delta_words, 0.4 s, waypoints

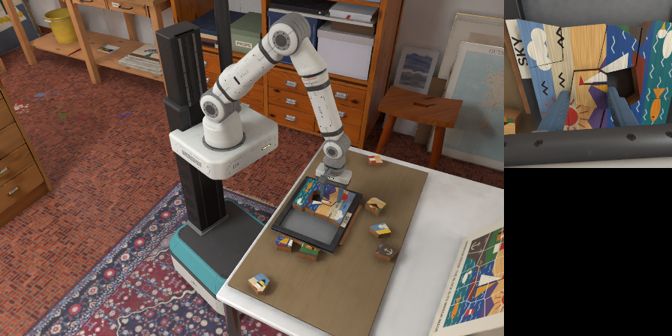R 233 1024 1038, 0 100 0, -88 0 47, 49. Base. Camera 1078, -3 65 76, 100 4 0

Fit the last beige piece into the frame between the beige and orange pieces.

R right 0 open 15 B500500500
